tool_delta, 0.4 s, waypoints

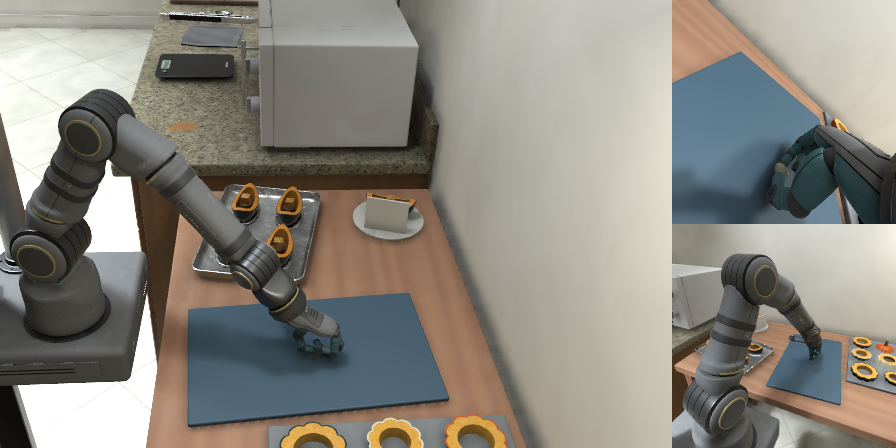R 14 878 853, 0 100 0, 99 0 -17, 4, tips 14 26 91, 15 48 92, 5 37 62. Base. Camera 1746, 3 58 82, 100 -5 0

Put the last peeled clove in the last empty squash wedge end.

R500500491500500500496t501503499i501497499m500500498 B500500500
